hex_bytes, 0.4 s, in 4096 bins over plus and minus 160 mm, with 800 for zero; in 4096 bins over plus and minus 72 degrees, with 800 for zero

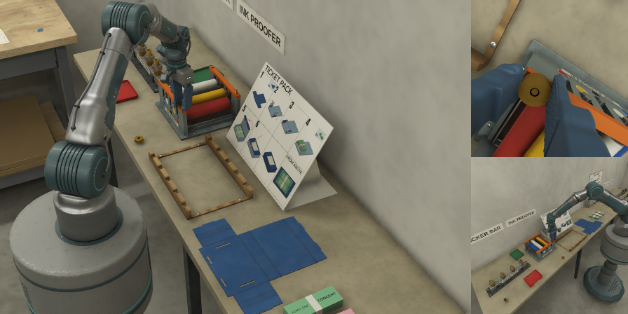R -200 1198 1836, -1 100 -1, -67 1 74, 27. Base. Camera 1324, 0 61 79, 100 1 0

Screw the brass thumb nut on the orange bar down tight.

77A7C98037FB7F6D63C15800800800
